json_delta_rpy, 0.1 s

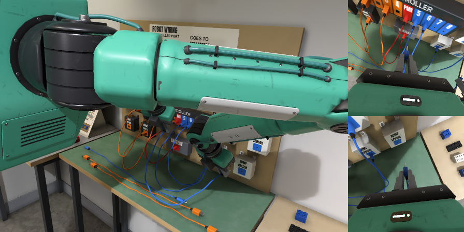R 525 -294 938, 56 -12 -82, -22 -98 -1, 11. L 530 -40 1012, 56 13 -82, 21 -98 -1, 11. Base. Camera -146 -589 1385, 75 57 -35, 62 -79 5

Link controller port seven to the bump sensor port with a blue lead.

{"right": {"position": {"x": 13.8, "y": -2.3, "z": -11.2}, "rotation": {"roll": -0.1, "pitch": 0.2, "yaw": 3.7}, "grip": 0.00}, "left": {"position": {"x": 16.1, "y": -13.3, "z": -1.0}, "rotation": {"roll": 0.3, "pitch": 0.0, "yaw": -4.0}, "grip": 0.00}}
